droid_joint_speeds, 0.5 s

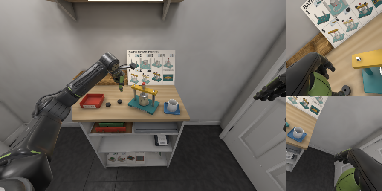R joints 119 61 -73 121 -88 101 -120, 390 -232 303, 0 0 -100, 100 0 0, 96, tips 15 -12 123, 21 106 124, 4 106 125, -13 107 122, -28 104 102. L joints 73 46 -50 86 47 -90 44, 606 328 138, 0 0 -100, -95 -31 0, 34, tips 15 -13 124, 15 -80 126, 6 -44 74, -10 -40 66, -21 -39 59. Torso joints 360. Camera 105 27 493, 76 24 -60, 30 -95 0

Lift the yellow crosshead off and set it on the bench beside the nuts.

[0.00, 0.00, 0.00, 0.00, 0.00, 0.00, 0.00, 0.00, 0.000, 0.000, 0.000, 0.000, 0.000, 0.000, 0.000, 0.000, 0.000, 0.000, 0.000, 0.000, 0.000, 0.000, 0.000, 0.28, -0.36, -0.04, -0.20, 0.23, -0.01, -0.44, 0.64, 0.000, 0.000, 0.000, 0.000, 0.000, 0.000, 0.000, 0.000, 0.000, 0.000, 0.000, 0.000, 0.000, 0.000, 0.000, 0.001]
